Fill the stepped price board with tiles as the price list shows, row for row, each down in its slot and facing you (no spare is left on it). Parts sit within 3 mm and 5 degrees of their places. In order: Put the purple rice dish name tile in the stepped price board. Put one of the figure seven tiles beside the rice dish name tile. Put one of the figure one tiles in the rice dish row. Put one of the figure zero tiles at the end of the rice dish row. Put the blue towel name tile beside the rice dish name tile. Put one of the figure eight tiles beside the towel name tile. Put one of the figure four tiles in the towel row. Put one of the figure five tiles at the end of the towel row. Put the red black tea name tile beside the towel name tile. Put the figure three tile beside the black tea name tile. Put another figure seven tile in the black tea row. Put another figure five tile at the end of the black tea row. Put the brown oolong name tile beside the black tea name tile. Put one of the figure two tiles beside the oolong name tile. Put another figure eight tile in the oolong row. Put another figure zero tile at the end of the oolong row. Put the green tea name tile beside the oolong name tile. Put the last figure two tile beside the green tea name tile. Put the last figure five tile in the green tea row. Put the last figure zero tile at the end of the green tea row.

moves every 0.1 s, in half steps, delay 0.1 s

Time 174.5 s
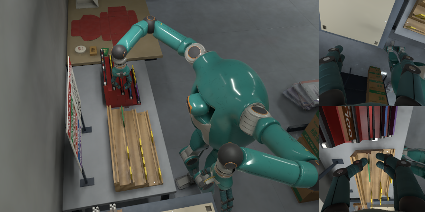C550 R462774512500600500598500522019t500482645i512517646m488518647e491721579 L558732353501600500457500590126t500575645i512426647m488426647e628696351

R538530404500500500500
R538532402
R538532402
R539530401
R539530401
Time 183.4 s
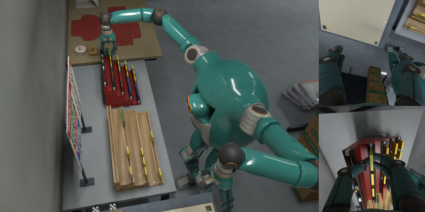C550 R434775592500600500598500521002t500490645i512509646m488508647e508712595 L558732353501600500457500590126t500575645i512426647m488426647e628695351

Rt500498500i500502500m500502500
Rt500497500i500503500m500503500
Rt500494500i500507500m500507500
Rt500493500m500507500
Rt500496500i500505500
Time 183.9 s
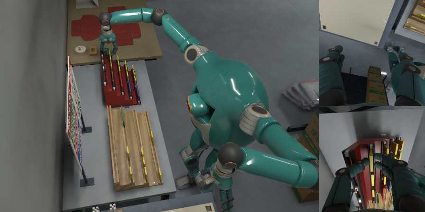C550 R434776592500600500598500521014t500484645i512515647m488515647e508712595 L558732353501600500457500590126t500575645i512426647m488426647e628695351

Rt500498500
hold
hold
hold
R500482500
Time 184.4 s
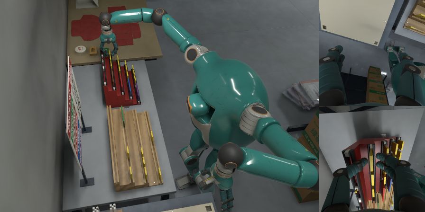C550 R434775592500600500598500521019t500482645i512517647m488517647e508712595 L558732353500600500457500590126t500575645i512426647m488426647e628695351

R501462497
R503442492
R509432484499500498500
R518438469
R527456453
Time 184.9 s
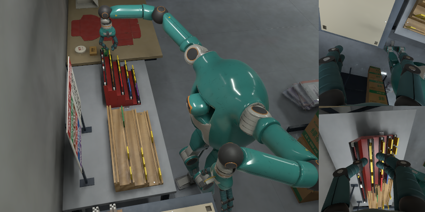C550 R435761588500600500598500521019t500482645i512517647m488517647e510708595 L558732353501600500457500590126t500575645i512426647m488426647e628695351

R538478432
R544496415500500500500
R548512407
R548522407500500500500
R543528404
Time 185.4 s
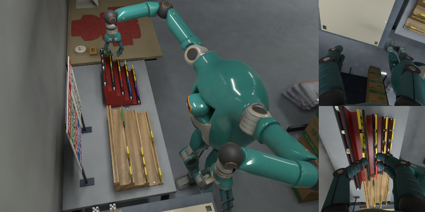C550 R447761566500600500598500521019t500482645i512517647m488517647e515701597 L558732353501600500457500590126t500575645i512426647m488426647e628695351

R538530404
R534530399
R528530399e462532485
R523530397500500500500
R520528396
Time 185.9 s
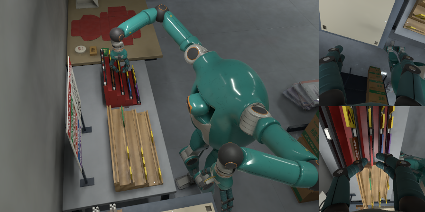C550 R456769538500600500598500521019t500482645i512517647m488517647e507709593 L558732353501600500457500590126t500575645i512426647m488426647e628695351

R518530397
R514530396498502501500
R511532393
R507532395
R504532398
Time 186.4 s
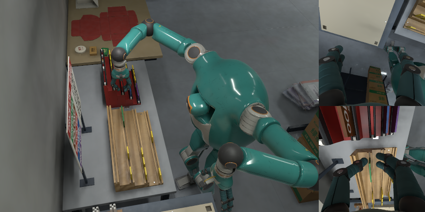C550 R460777510500600500598500520019t500482645i512517647m488517647e490724578 L558732353501600500457500590126t500575645i512426647m488426647e628695351

R503536402
R503544424
R502548450500500500500
R500538477
R501522491
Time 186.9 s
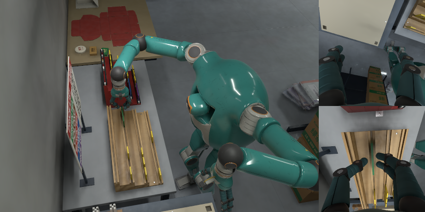C550 R461787492500600500598500520019t500482645i512517647m488517647e482733565 L558732353501600500457500590126t500575645i512426647m488426647e628695351

R499512498
hold
hold
R501500502
hold
hold
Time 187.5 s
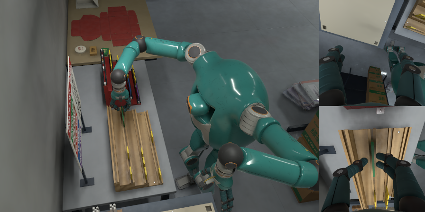C550 R461789492500600500598500520019t500482645i512517647m488517647e482735564 L558732353501600500457500590126t500575645i512426647m488426647e628695351

R502514499500502500500
R504530499t500504500i500496500m500495500
R504532499t500505500i500495500
R502524499t500505500i500495500m500494500
R500514500t500505500i500495500m500494500
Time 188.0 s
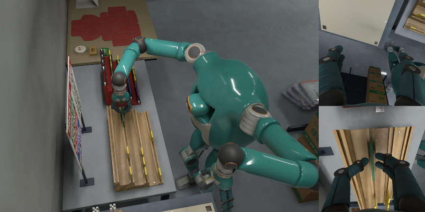C550 R461794492500600500598500520013t500485645i512515647m488514647e483737564 L558732353501600500457500590126t500575645i512426647m488426647e628695351

R500506500t500505500i500495500m500494500
Rt500505500i500495500m500494500
Rt500499500i500495500m500499499
Rt500503498i500497499m500496498
Rt500510495i500493497m500491496
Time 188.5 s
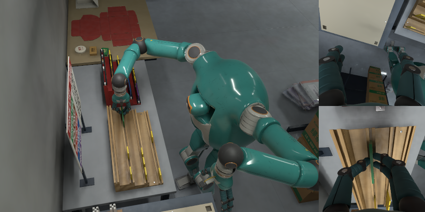C550 R461795492500600500598500520003t500489646i512509647m488509648e483738564 L558732353500600500457500590126t500575645i512426647m488426647e628695351

R500498500t500517492i500490495m500488495
R500484500t500518491i500488494m500487494
R500462500t500517492m500487494
R498434501
R496412506
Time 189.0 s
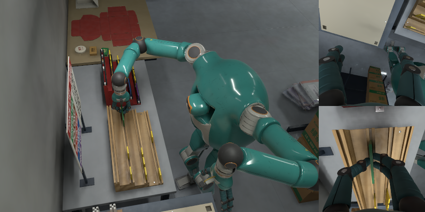C550 R461790492500600500598500520000t500490645i512508646m488508647e482734564 L558732353501600500457500590126t500575645i512426647m488426647e628695351

R489402521m500486494
R479404540
R468416557
R461426571
R455438579
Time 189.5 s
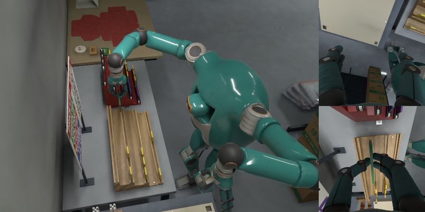C550 R455766502500600500598500520000t500491645i512508646m488508647e485722571 L558732353501600500457500590126t500575645i512426647m488426647e628695351

R452448582
R449460590499500498500
R448472593
R446484594
R447492591
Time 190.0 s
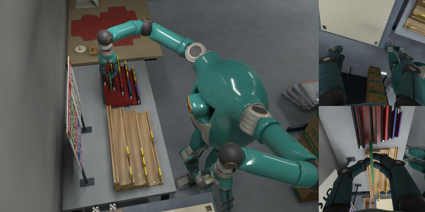C550 R443755523501600499598500519000t500491645i512508646m488508647e490716578 L558732353500600500457500590126t500575645i512426647m488426647e628695351

R455504577
R466512562
R479516536
R490516514
R497512503
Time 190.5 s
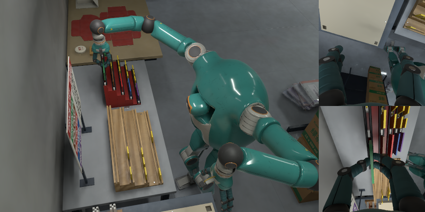C550 R432756542500600499598500519000t500491645i512508646m488508647e493716582 L558732354501600500457500590126t500575645i512426647m488426647e628695351

hold
hold
R500500500
R500504500
R498510501500498500500
R498512501
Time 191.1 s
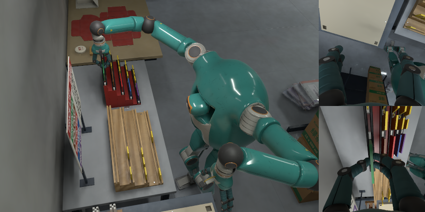C550 R432758542500600500598500519000t500491645i512508646m488508647e493716582 L558732353500600500457500590126t500575645i512426647m488426647e628695351

R498512501
R498510501
R500510500
R501512502
R499514503
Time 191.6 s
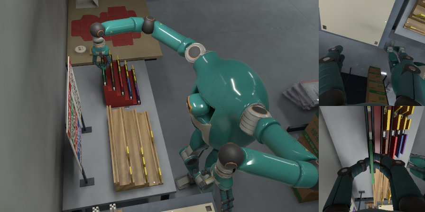C550 R432760542500600500598500520000t500490645i512508646m488508647e493717582 L558732353500600500457500590126t500575645i512426647m488426647e628695351

R498512501
R497512499e503496501
R497510499
R498512501
hold
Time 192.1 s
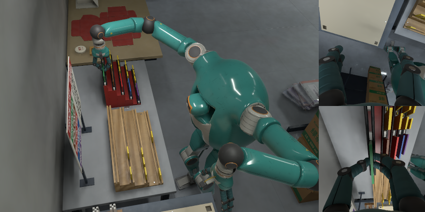C550 R432763542500600500598500520000t500491645i512508646m488508647e494717582 L558732353500600500457500590126t500575645i512426647m488426647e628695351

R498512501
R498502501
hold
hold
hold
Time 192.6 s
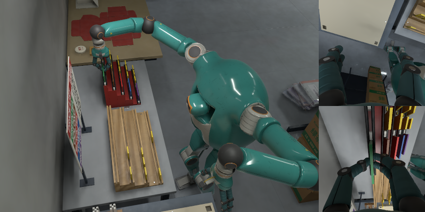C550 R431763542500600500598500520000t500491645i512508646m488508647e494717582 L558732353501600500457500590126t500575645i512426647m488426647e628695351

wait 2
R499502503t500509496i500493497m500492497
Rt500501500i500499500m500499500
Rt500499500i500501500m500501500
Rt500498500i500502500m500502500
Rt500497500i500504500m500503500
Rt500493500i500507500m500508500
hold
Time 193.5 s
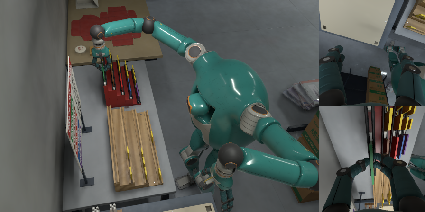C550 R431763542500600500598500520006t500488645i512511647m488511647e494717582 L558732353501600500457500590126t500575645i512426647m488426647e628695351

hold
Ri500502500
hold
Ri500501500
hold
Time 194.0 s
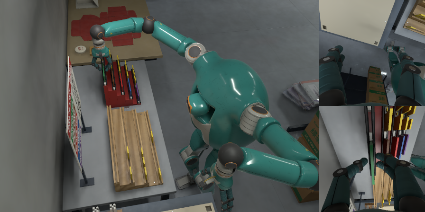C550 R431763542500600500598500520019t500482645i512517647m488518647e494717582 L558732353500600500457500590126t500575645i512426647m488426647e628695351

hold
R501486497
R501468497
R506452493
R510446488
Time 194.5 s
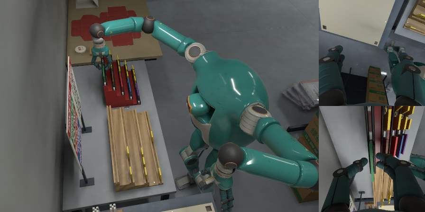C550 R431760542500600500598500520019t500482645i512517647m488518647e493716582 L558732353501600500457500590126t500575645i512426647m488426647e628695351

R521458477
R535480463
R549506449
R557524437
R562538431500500500500
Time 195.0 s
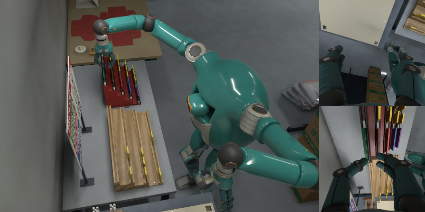C550 R439752534500600500598500520019t500482645i512518647m488518647e494713582 L558732353501600500457500590126t500575645i512426647m488426647e628695351

R562544431
R563546431500500500500
R563546431
R563546431
R563546431
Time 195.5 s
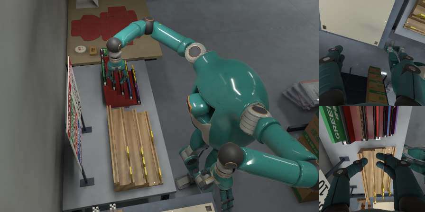C550 R458765513500600500598500520019t500482645i512518647m488518647e491719579 L558732353501600500457500590126t500575645i512426647m488426647e628695351

R563546431
R563546431500500500500
R563546431
R563546431
R563546431
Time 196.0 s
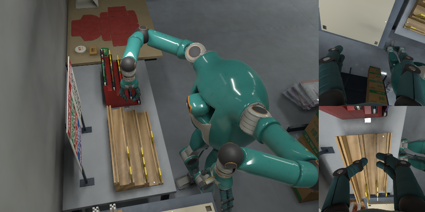C550 R474776496500600500598500520019t500482645i512518647m488518647e485727570 L558732353501600500457500590126t500575645i512426647m488426647e628695351

R562546431
R565546428
R565546430e483538421
R564550433
R557552437
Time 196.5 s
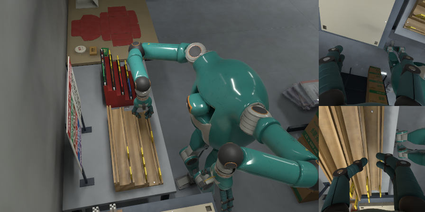C550 R492788477500600500598499520019t500482645i512518647m488518647e478738551 L558732353501600500457500590126t500575645i512426647m488426647e628695351

R542556454
R527554470
R514540486
R505522496
R500510500
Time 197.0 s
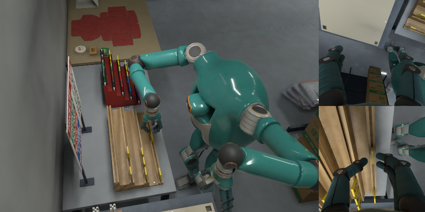C550 R502802467501600500598499521019t500482645i512518647m488518647e479749538 L558732353501600500457500590126t500575645i512426647m488426647e628695351

R500504500501500502500
hold
hold
hold
R501514497
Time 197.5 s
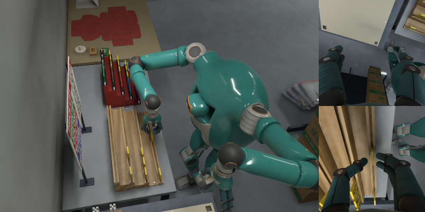C550 R502803466500600500598500521019t500482645i512518647m488518647e479749537 L558732353501600500457500590126t500575645i512426647m488426647e628695351

R502528495500502500500t500504500i500496500m500494499
R502532495t500505500i500495500
R501524497t500505500i500495500m500494500
R500514500t500505500i500495500m500495500
Rt500505500i500495500m500495500
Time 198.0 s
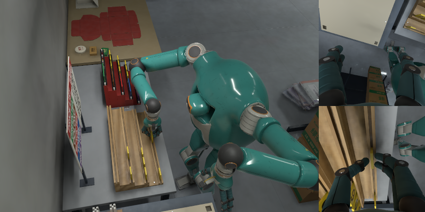C550 R503809466500600501598500520009t500487645i512513647m488512647e480753537 L558732353501600500457500590126t500575645i512426647m488426647e628695351

Rt500505500i500495500m500494500
R500500500t500501500i500494500m500497500
Rt500504498i500497498m500497498
Rt500510495i500493496m500492496
R500498500t500517491i500489494m500488494
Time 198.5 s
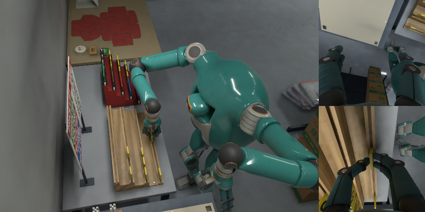C550 R503809466500600500598500520003t500489646i512509647m488509647e480753537 L558732353501600500457500590126t500575645i512426647m488426647e628695351

R500484500t500517491i500488494m500487494
R497468503t500516492i500488495
R487458516
R475452531
R462446551
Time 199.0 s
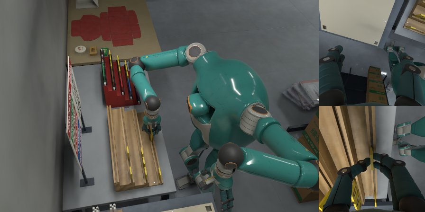C550 R501802468500600500598500520001t500491645i512508646m488508646e479748540 L558732353500600500457500590126t500575645i512426647m488426647e628695351

R448442567
R445440575
R443440575
R443440575
R443442575499500498500
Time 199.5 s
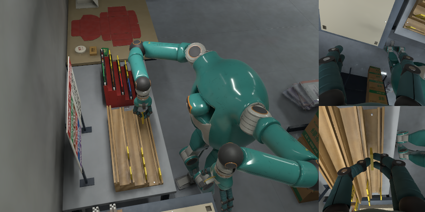C550 R488788484500600500598500520001t500491645i512508646m488508646e480736558 L558732353500600500457500590126t500575645i512426647m488426647e628695351

R443442575
R442444578
R442446578
R442446578502500499500
R441446576
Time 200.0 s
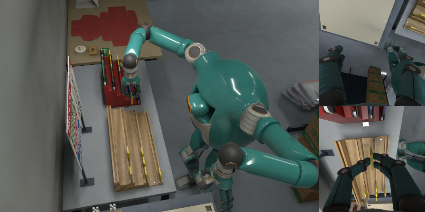C550 R473773505500600499598500519001t500491645i512508646m488508646e490722578 L558732353500600500457500590126t500575645i512426647m488426647e628695351

R441448576e535456536
R440450579
R440452579
R441456580
R439456581500500500500
